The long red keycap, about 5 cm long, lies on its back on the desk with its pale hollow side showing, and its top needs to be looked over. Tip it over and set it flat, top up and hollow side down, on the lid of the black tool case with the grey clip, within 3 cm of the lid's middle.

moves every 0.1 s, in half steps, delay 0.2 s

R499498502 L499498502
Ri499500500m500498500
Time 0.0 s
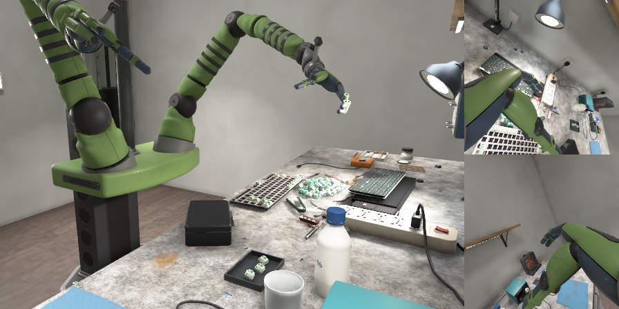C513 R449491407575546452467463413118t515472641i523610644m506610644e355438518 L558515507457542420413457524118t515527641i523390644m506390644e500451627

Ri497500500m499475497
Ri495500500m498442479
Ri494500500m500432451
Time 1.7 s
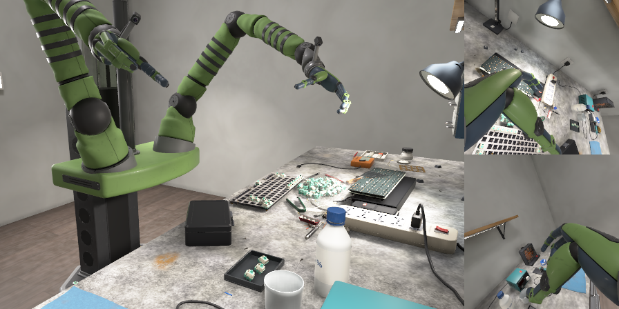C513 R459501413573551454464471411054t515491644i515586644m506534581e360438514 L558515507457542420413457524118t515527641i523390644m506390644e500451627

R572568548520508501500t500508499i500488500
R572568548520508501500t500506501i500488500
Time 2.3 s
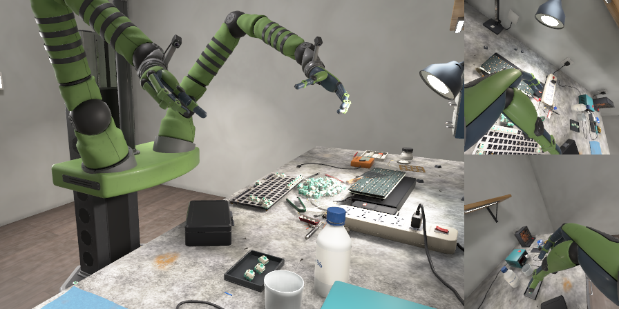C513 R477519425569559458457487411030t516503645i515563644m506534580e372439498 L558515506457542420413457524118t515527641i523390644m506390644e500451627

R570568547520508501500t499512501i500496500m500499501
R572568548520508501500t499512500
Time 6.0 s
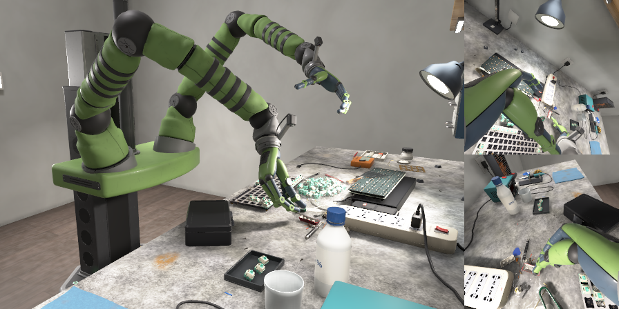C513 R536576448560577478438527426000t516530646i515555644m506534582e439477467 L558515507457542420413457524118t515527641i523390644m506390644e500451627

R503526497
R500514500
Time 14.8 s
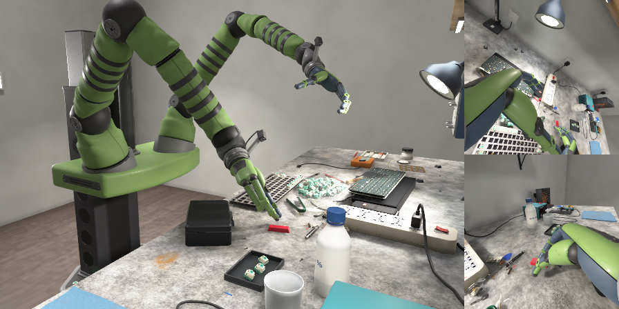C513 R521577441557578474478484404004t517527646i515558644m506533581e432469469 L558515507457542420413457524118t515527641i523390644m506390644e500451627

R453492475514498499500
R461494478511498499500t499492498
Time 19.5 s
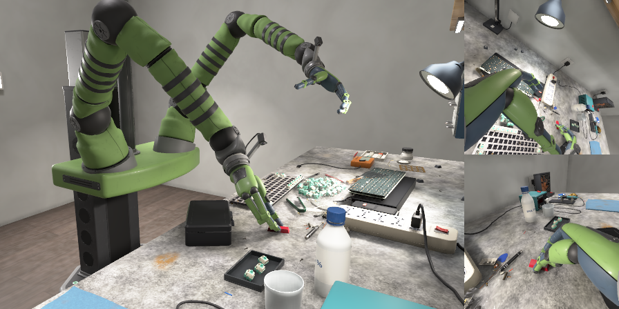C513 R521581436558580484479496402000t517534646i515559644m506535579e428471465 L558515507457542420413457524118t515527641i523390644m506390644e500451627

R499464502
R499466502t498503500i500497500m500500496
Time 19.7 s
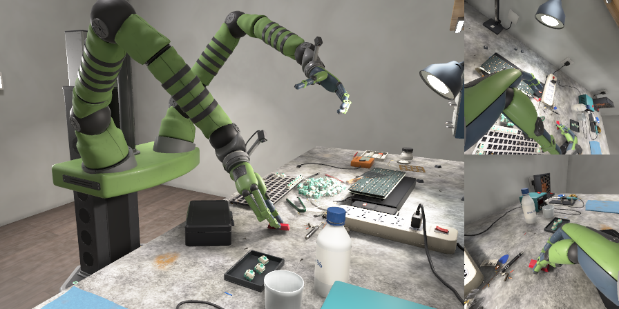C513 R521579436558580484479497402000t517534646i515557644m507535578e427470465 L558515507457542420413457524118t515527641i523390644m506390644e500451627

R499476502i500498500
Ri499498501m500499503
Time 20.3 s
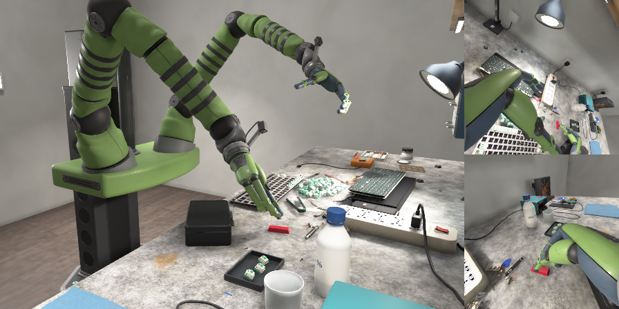C513 R521574436558580484479496402000t516537646i515553644m506534580e425466467 L558515507457542420413457524118t515527641i523390644m506390644e500451627

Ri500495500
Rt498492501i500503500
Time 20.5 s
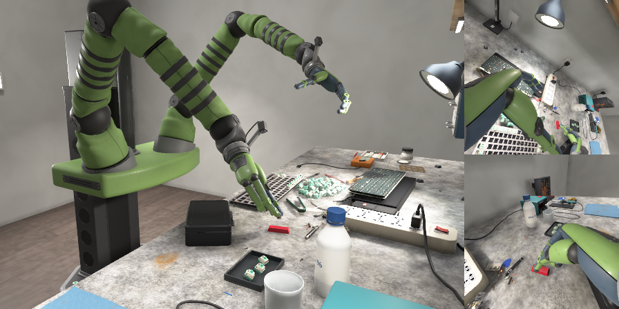C513 R521574436558580484479496402000t517537645i515551644m506534580e425466467 L558515507457542420413457524118t515527641i523390644m506390644e500451627

R497500500t498487501i500509499
R498504499500502500500t498484501i500513499
R497506497
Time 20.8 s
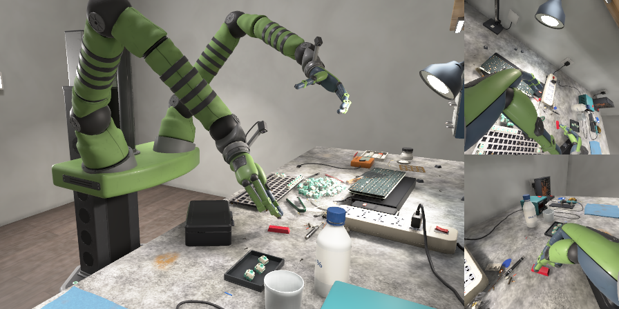C513 R521574436558580484479496402000t516535646i515550645m506534580e425466467 L558515507457542420413457524118t515527641i523390644m506390644e500451627

R497508497500504500500t499492500
R497508497
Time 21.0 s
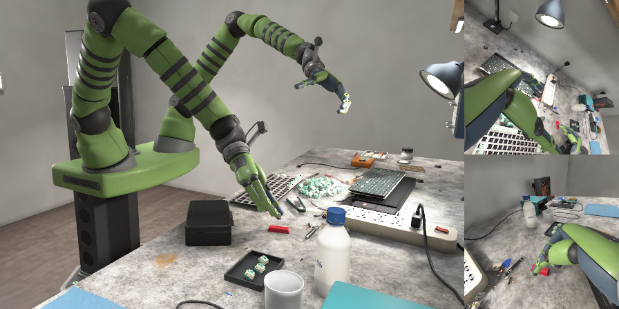C513 R521575436558580484478496402003t516527647i515558644m506532581e425467467 L558515507457542420413457524118t515527641i523390644m506390644e500451627

R497508497m500501500
R497508497500502500500t499498499
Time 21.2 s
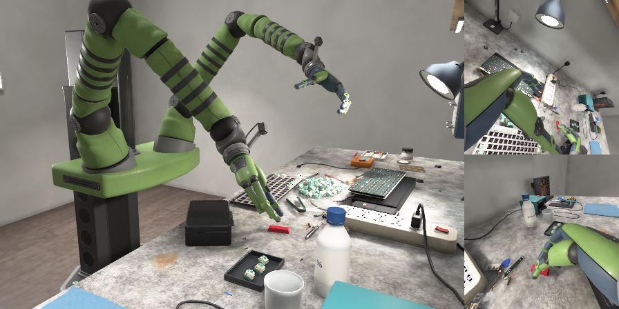C513 R521575435558580484478497403010t516522647i515562644m506532581e425467467 L558515507457542420413457524118t515527641i523390644m506390644e500451627

R497506497t499498499m500501501
R497504497500502500500
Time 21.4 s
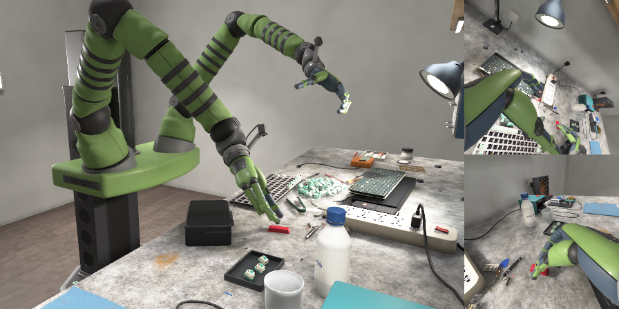C513 R521576435558580483477497403011t516521647i515563644m506532581e426468467 L558515507457542420413457524118t515527641i523390644m506390644e500451627

R498502499500502500500
hold
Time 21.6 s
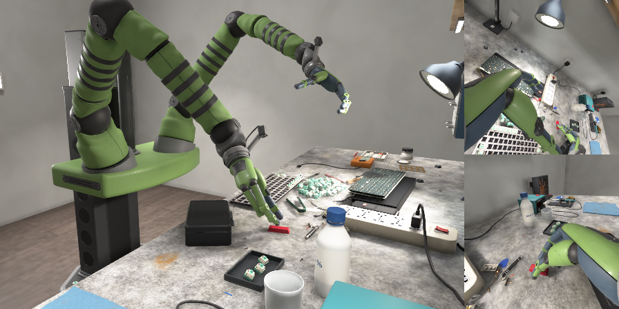C513 R521577435558580483476497403010t516523647i515563644m506532581e426468467 L558515507457542420413457524118t515527641i523390644m506390644e500451627

hold
Rm500501501
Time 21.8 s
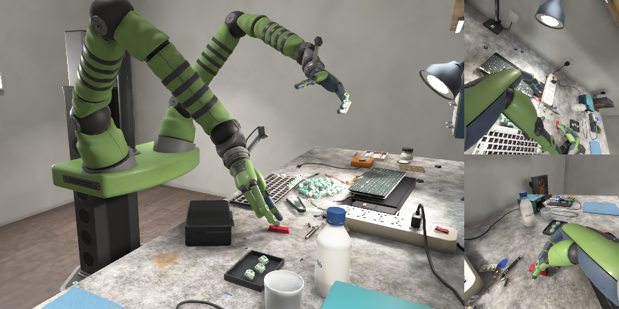C513 R521578434557580483476497403009t516523647i515563644m506532582e427468466 L558515507457542420413457524118t515527641i523390644m506390644e500451627

hold
Rt499496498
hold
R499504502
R500510503
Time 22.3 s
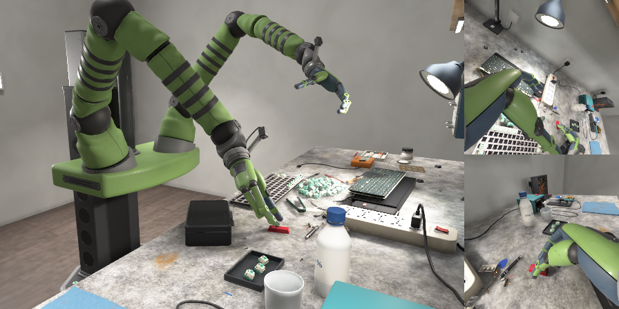C513 R521578434557580483475497403009t516524647i515563644m506532582e427468466 L558515507457542420413457524118t515527641i523390644m506390644e500451627

R502516501
R502518501
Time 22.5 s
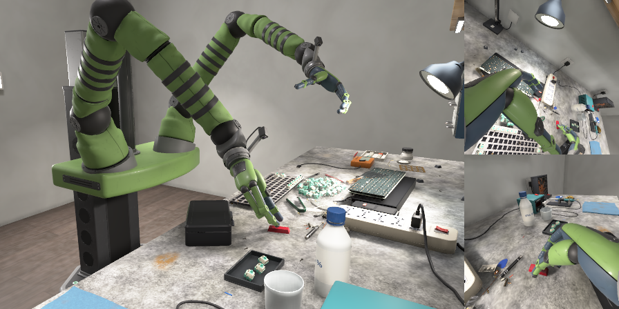C513 R521578434557580483475497403007t517526646i515563644m506533582e427469466 L558515507457542420413457524118t515527641i523390644m506390644e500451627

R502516501
R500512503t499493498
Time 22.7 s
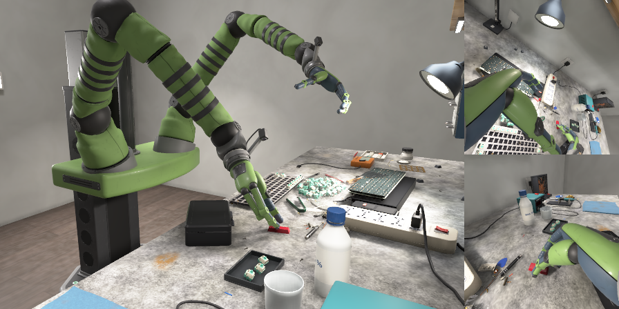C513 R521579435557580483475497403007t517526646i515563644m506533582e428469466 L558515507457542420413457524118t515527641i523390644m506390644e500451627

R499506502
R499502502
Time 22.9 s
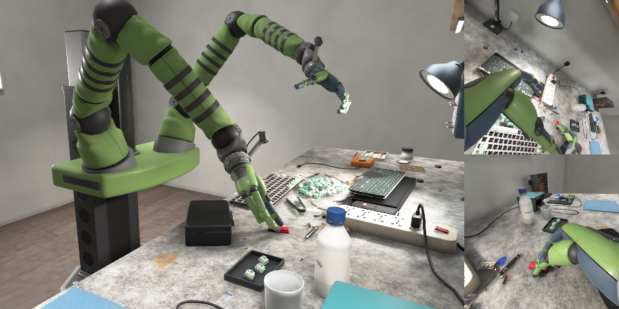C513 R521581435557580483475497403007t517526646i515563644m506533582e429470466 L558515507457542420413457524118t515527641i523390644m506390644e500451627

hold
Rt498501498i500498500
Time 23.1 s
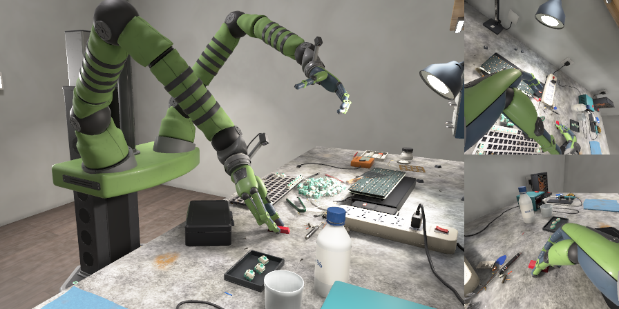C513 R521582435557580483475497403007t517526646i515563644m506533582e429471465 L558515507457542420413457524118t515527641i523390644m506390644e500451627

Rt498505498i500495500
Rt498505498
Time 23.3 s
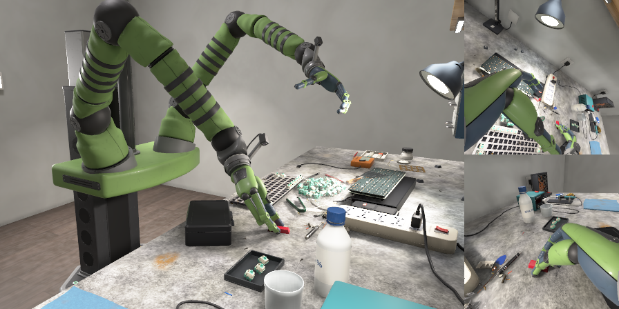C513 R521582435557580483475497403007t517526646i515563644m506533582e429471465 L558515507457542420413457524118t515527641i523390644m506390644e500451627

Rt499505498i500495500
Rt499501499i500497499m500500499
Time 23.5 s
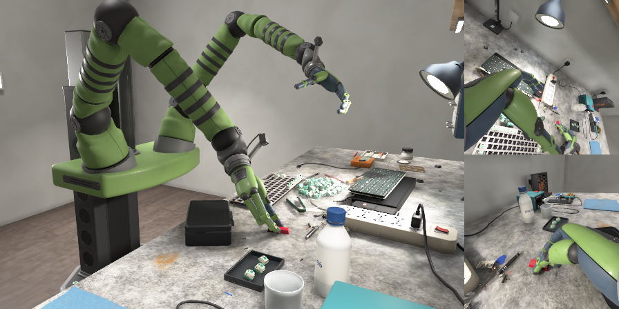C513 R521582435557580483475497403000t517533646i515560644m506533582e429471465 L558515507457542420413457524118t515527641i523390644m506390644e500451627

Rt499501499m500500497
Ri500496498
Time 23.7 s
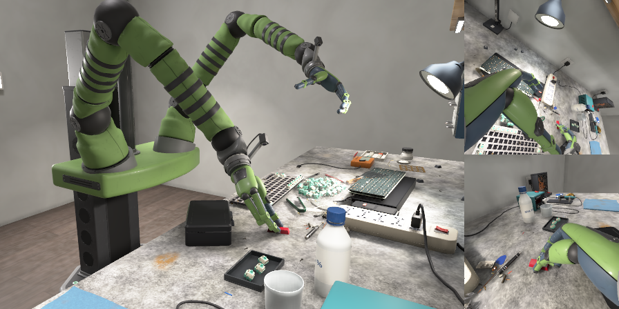C513 R521582435557580483475497403000t517535646i515560644m506534583e429471465 L558515507457542420413457524118t515527641i523390644m506390644e500451627

Rm500500496
Rt498500500
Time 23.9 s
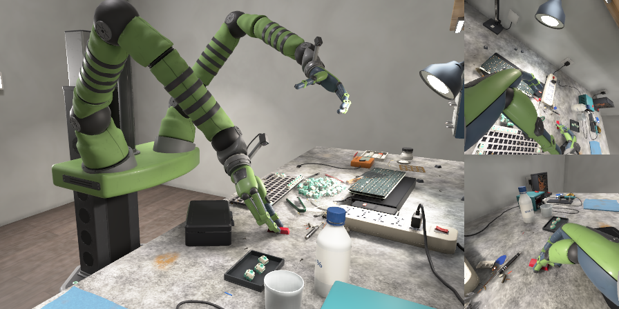C513 R521582435557580483475497403000t517535646i515561644m506534582e429471465 L558515507457542420413457524118t515527641i523390644m506390644e500451627

Rm501500496
hold
Rt499502500m500500496
hold
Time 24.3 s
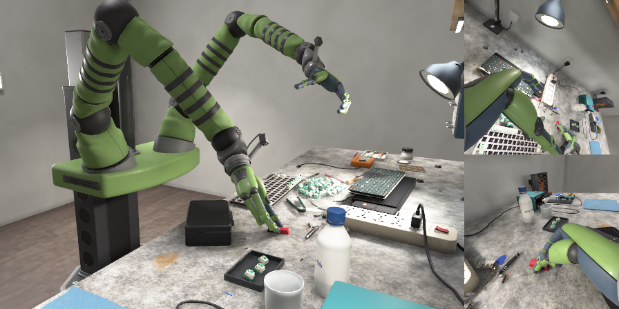C513 R521582435557580483475497403000t517534646i515560643m507534579e429471465 L558515507457542420413457524118t515527641i523390644m506390644e500451627

hold
R499496502i501496499m500500496
R499492502
R500484500
R500478500
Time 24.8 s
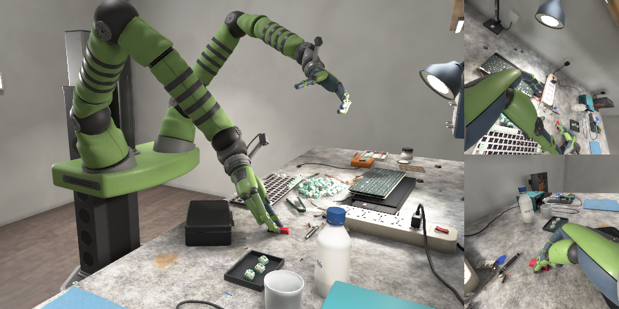C513 R521582435557580483475497403000t517534646i515560643m506534577e429471465 L558515507457542420413457524118t515527641i523390644m506390644e500451627

R500472500
R499468502
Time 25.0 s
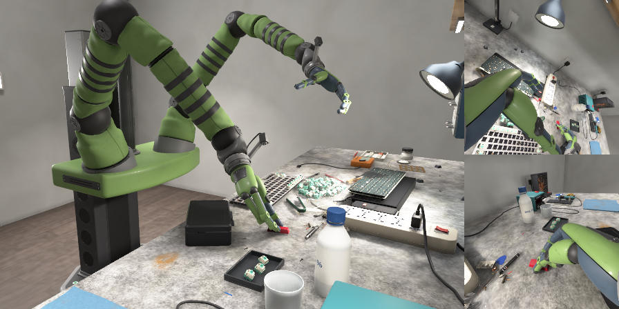C513 R521581435557580483475497403000t517534646i515560643m506534576e429471466 L558515507457542420413457524118t515527641i523390644m506390644e500451627

R499470502
R499474502
